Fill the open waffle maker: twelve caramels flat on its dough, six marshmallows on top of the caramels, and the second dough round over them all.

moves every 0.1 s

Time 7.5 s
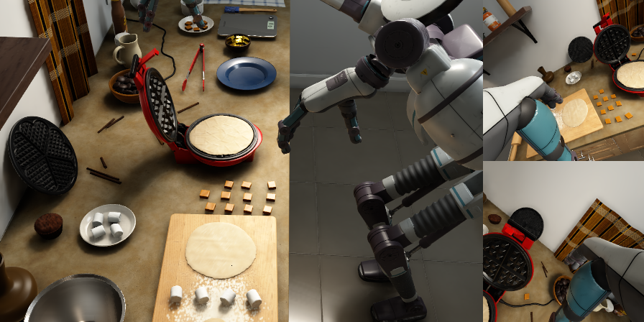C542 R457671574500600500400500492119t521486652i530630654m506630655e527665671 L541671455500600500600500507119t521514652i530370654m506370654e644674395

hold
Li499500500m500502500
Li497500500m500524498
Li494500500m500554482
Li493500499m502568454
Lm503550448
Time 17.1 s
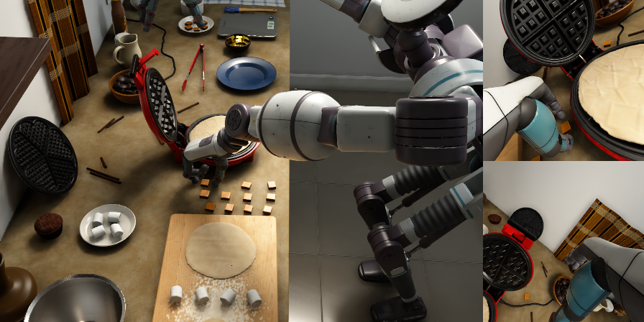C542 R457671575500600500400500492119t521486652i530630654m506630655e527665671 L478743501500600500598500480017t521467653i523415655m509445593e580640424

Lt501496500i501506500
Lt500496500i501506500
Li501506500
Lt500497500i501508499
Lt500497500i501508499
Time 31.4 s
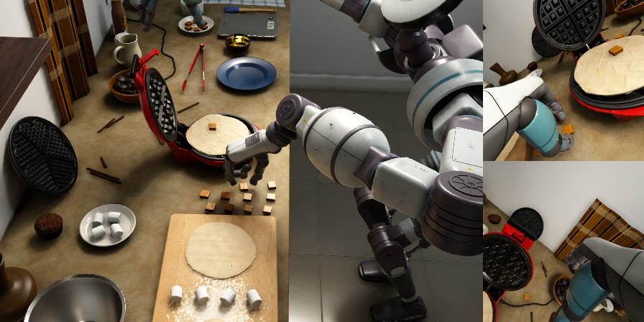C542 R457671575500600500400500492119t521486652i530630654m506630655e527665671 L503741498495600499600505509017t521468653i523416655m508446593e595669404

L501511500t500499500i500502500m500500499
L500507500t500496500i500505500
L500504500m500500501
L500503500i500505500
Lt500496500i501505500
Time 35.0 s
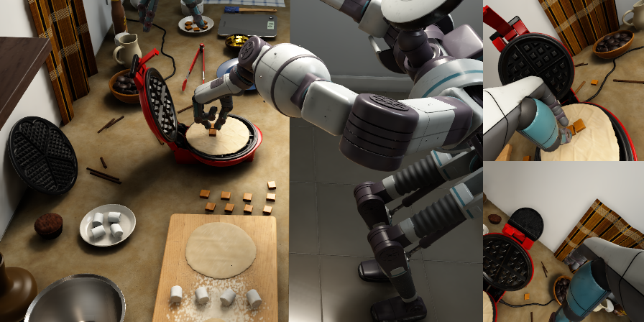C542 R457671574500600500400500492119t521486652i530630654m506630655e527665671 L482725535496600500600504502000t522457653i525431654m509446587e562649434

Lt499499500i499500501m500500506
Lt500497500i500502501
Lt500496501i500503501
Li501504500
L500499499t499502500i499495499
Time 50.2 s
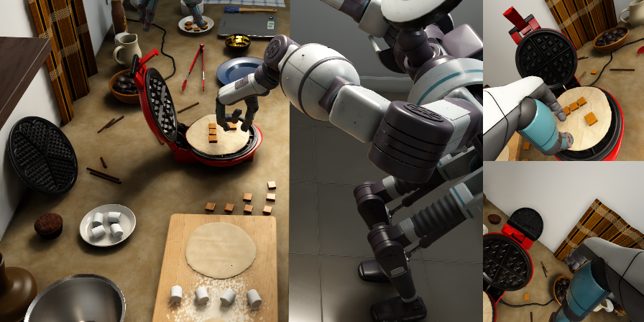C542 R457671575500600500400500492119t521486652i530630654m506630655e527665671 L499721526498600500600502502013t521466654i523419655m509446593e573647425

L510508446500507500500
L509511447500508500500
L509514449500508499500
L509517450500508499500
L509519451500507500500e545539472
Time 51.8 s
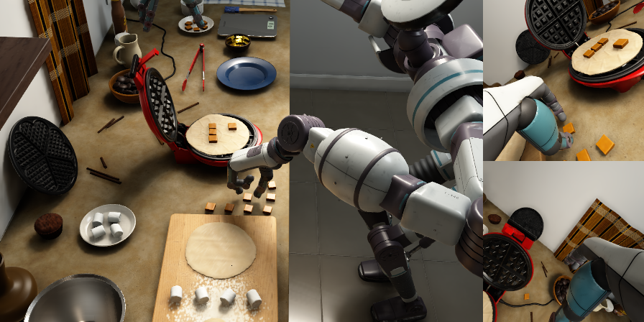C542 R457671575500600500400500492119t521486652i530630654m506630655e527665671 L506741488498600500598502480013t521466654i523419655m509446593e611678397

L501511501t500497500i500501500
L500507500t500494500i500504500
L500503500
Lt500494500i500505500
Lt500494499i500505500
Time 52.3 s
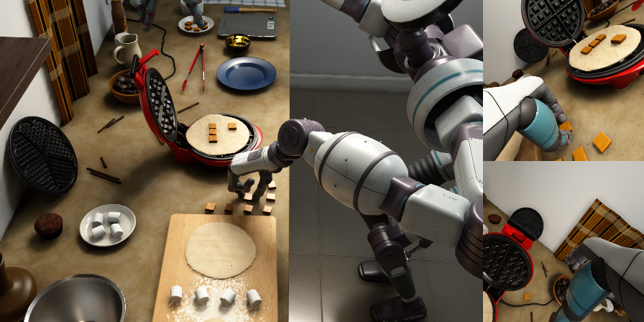C542 R457671575500600500400500492119t521486652i530630654m506630655e527665671 L507743488498600500598502480006t521461654i523422655m509446593e611679397

Lt500498499i500501500
Lt500497499i500503499m500500498
Lm500500496
L500496500t501495499i501504499
L500489501m500500497
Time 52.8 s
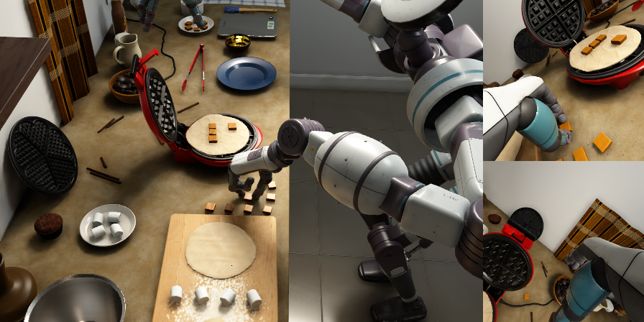C542 R457671575500600500400500492119t521486652i530630654m506630655e527665671 L506743488498600500598502480005t521460653i523423655m509445589e611679397

L499479505500499500500
L498472512500498500500
L495468523500497500500e480477510
L493470533500495499500t500496499m500500498e468472516
L492473540500494500500
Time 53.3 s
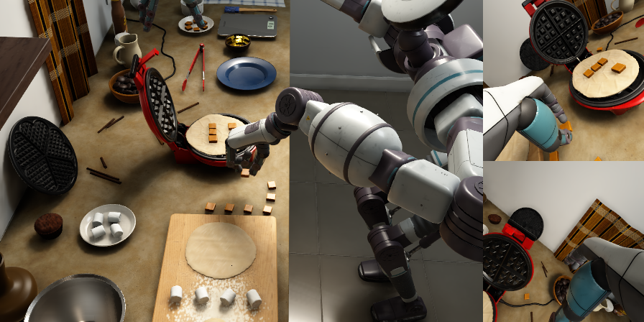C542 R457671574500600500400500492119t521486652i530630654m506630655e527665671 L504728498498600501599502486005t521460653i524423655m509445587e603670401

L492477544500494500500
L492481545500494500500
L491484546500494500500e458466534
L490489547500494500500e457471536
L490495546500494500500e459474537
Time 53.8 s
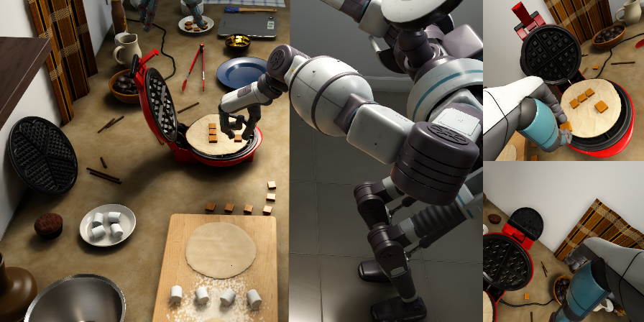C542 R457671575500600500400500492119t521486652i530630654m506630655e527665671 L500720519498600500600502496005t521459653i524423655m509445586e582652416

L491502543500495501500e463478536
L493507536500496501500e468486531
L495511523
L498513511501499500500
L499509502
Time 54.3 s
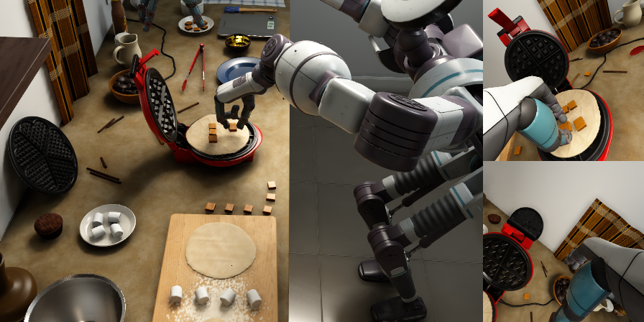C542 R457671575500600500400500492119t521486652i530630654m506630655e527665671 L497724535498600500600502502005t521459653i524423655m509445586e568646430

L500503500
hold
hold
L499505501500497500500
L499509501500495500500
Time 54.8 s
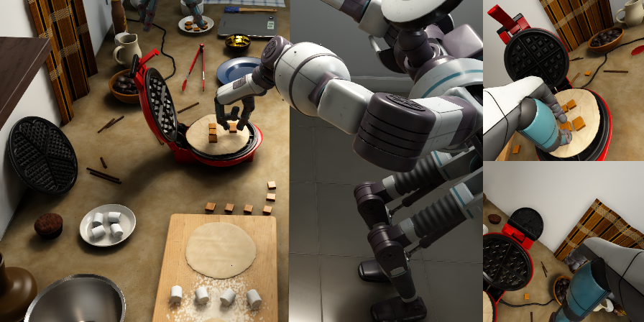C542 R457671575500600500400500492119t521486652i530630654m506630655e527665671 L497726535498600500600502505005t521459653i524423655m509445586e567646430

L499510501
L499506500t501497499i500503499
L500503500t500499500i500501500
Lt500501500i500499500
L500500500
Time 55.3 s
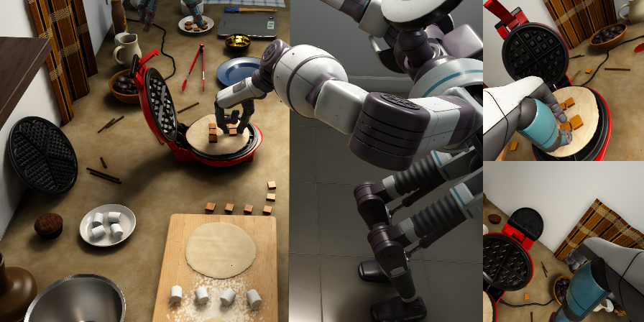C542 R457671574500600500400500492119t521486652i530630654m506630655e527665671 L497728535498600500600502507006t521460653i524422655m509445586e565647431

Lt500501500i500499500
Lt500501500i500499500
Lt500503500i500497500
Lt500504500i499496500
Li499498500m500500502
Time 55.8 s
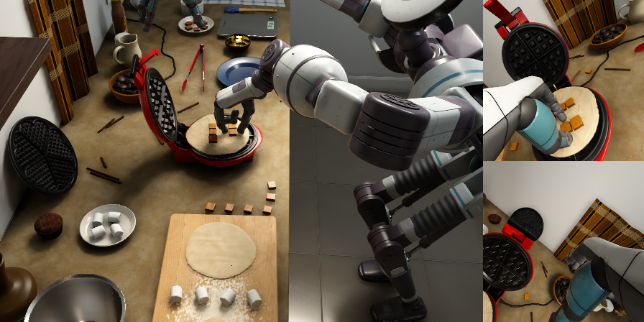C542 R457671575500600500400500492119t521486652i530630654m506630655e527665671 L497728535498600500600502507011t521464653i523419655m509445586e565647431

Lm500500503
L500499500
L500495500m500500503
L501489499500501500500m500500503
L505483492500508500500t501502500i500499500
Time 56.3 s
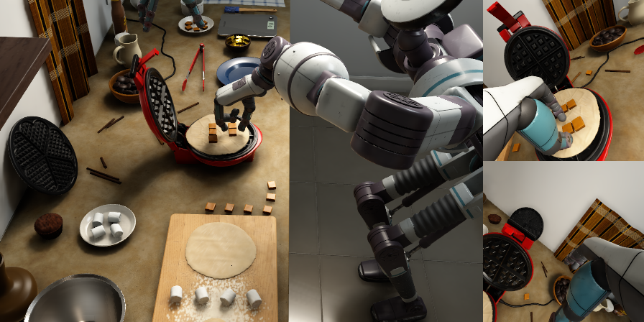C542 R457671575500600500400500492119t521486652i530630654m506630655e527665671 L497726535498600500600502506012t521465653i523419655m509446590e566646431

L511482484500516500500m499500502
L516488476500522500500e537521461
L518496472500527500500e541531457
L519503470500530499500m500500501e543537457
L519506470500532499500
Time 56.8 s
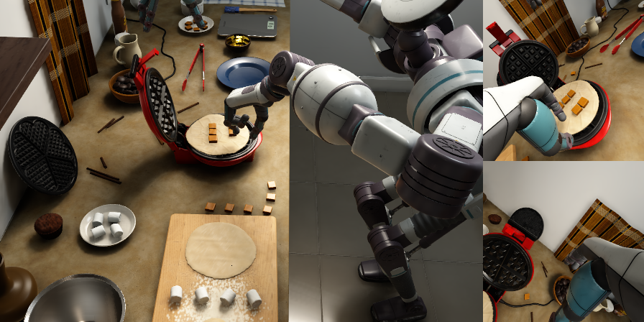C542 R457671574500600500400500492119t521486652i530630654m506630655e527665671 L505721522498600500592502462015t522467653i523418655m508446593e585656413

L519507472501533499500
L518508473501533500500
L518509474501532500500
L518511474500532499500
L518512474500532498500e517527488
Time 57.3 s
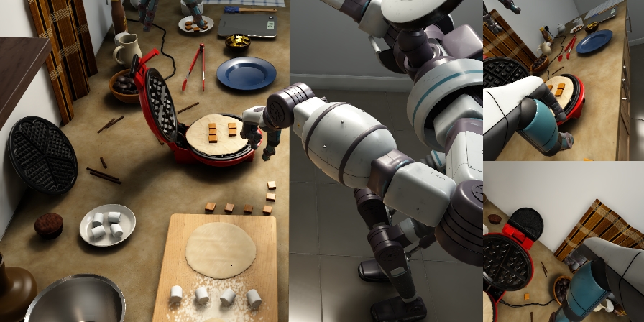C542 R457671574500600500400500492119t521486652i530630654m506630655e527665671 L514725510498600502561503421015t522467653i523418655m508446593e602672401

L518514474500532499500e513525491
L517519476500530499500e508521494
L515523479500527499500
L510522485500521498500
L505519492499513498500
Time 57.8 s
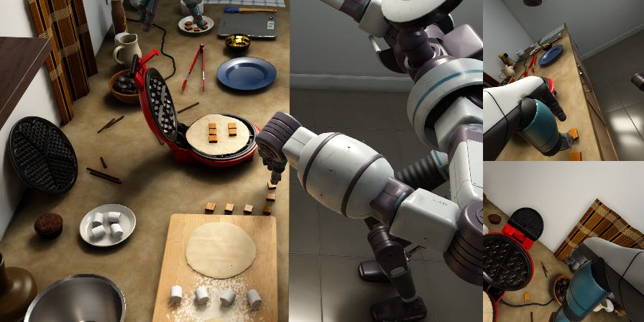C542 R457671574500600500400500492119t521486652i530630654m506630655e527665671 L522735499499600503514503401015t522467653i523418655m508446593e607682397

L501513498499506499500
L501506500
hold
hold
L499506500500504500500
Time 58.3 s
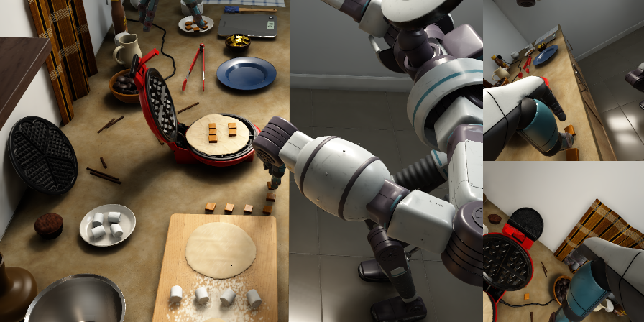C542 R457671575500600500400500492119t521486652i530630654m506630655e527665671 L522738498499600502511502401015t522467653i523418655m508446593e606683397

L498512501500506500500
L498514501500505499500
L499511500t500498500i500503500
L501507500t500494500i501506500
L501503500i501506500
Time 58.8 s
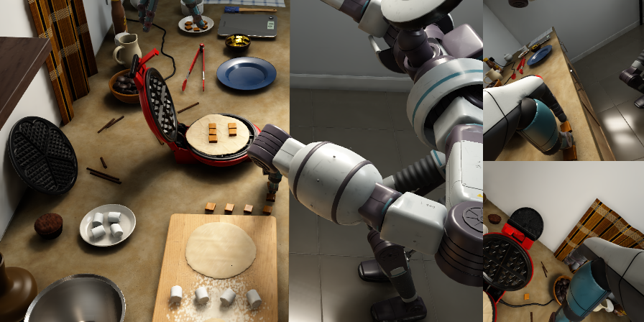C542 R457671575500600500400500492119t521486652i530630654m506630655e527665671 L522743499500600502505502400010t521464653i524421655m508446593e603683398

Lt500495500i501506500
L500501500t500499499i500502499
Lt500497499i500504499m500500498
Lm500500496
L500500500t500496499i500504499
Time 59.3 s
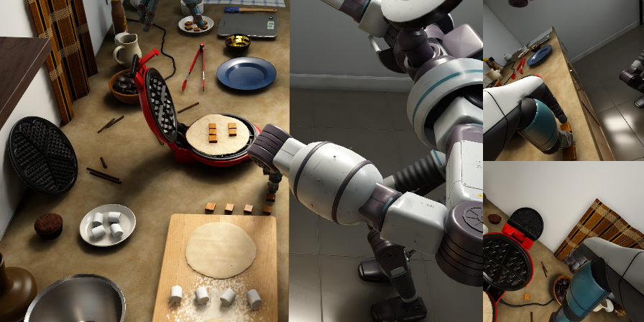C542 R457671575500600500400500492119t521486652i530630654m506630655e527665671 L522743499500600502505502400008t521463653i524424655m508446591e603683398

L500495500m500500496
L499489501
L496480505
L492473512
L484468522
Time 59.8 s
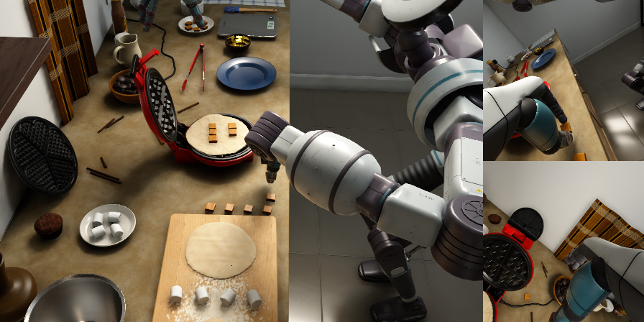C542 R457671574500600500400500492119t521486652i530630654m506630655e527665671 L520734502500600502505502400008t521463653i524424655m508445588e601680399

L478467532500501500500e465479517
L473469538e458479522
L472474540
L470479541500501501500
L469485543
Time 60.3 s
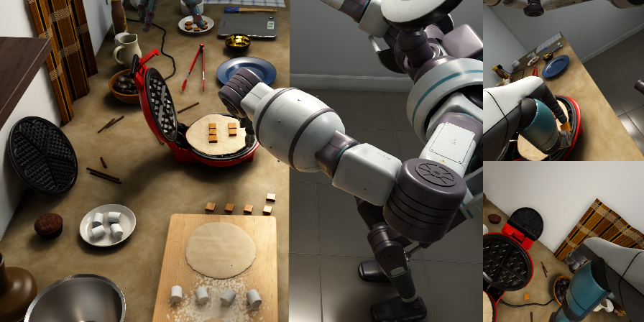C542 R457671574500600500400500492119t521486652i530630654m506630655e527665671 L505720521500600502503502400008t521463653i524424655m508445588e581669411

L467492544
L467499543
L471506537
L477510530
L486513518501501501500
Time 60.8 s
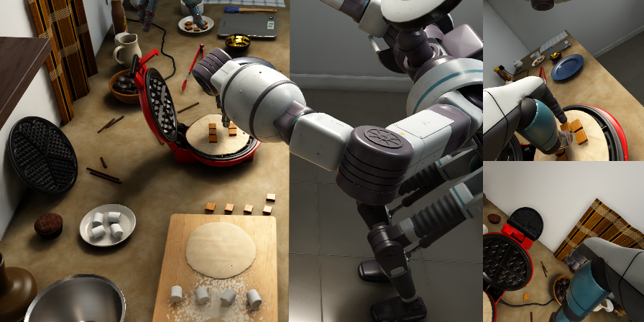C542 R457671575500600500400500492119t521486652i530630654m506630655e527665671 L491722541501600502503502400008t521463653i524424655m508445588e561663427

L493513509
L498509502
hold
hold
L500500500
hold
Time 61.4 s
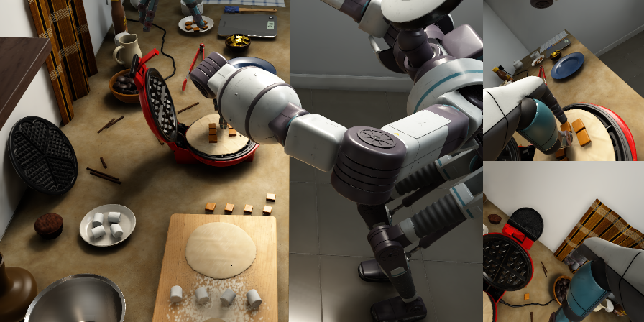C542 R457671575500600500400500492119t521486652i530630654m506630655e527665671 L490724542500600503502503400008t521463653i524424655m508445588e558664429

L498501500500499500500
L497503500500498500500
L498505500
L500508500
L500508500
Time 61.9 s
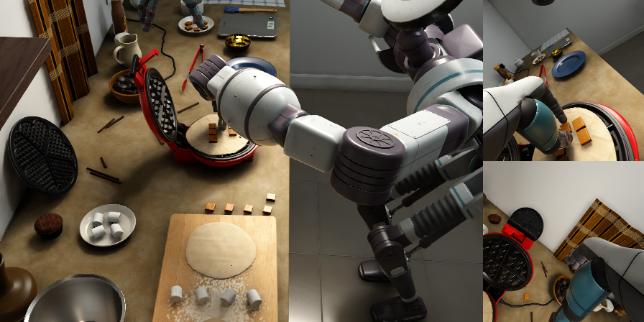C542 R457671575500600500400500492119t521486652i530630654m506630655e527665671 L489726542500600503504503400008t521463653i524424655m508445588e558665429

L500506500t501497500i500503500m500500499e499505499
Lt500499500i500501500m500500499e499505499
Lt500501500i500499500m500500501
Lm500500501
Lt500501500
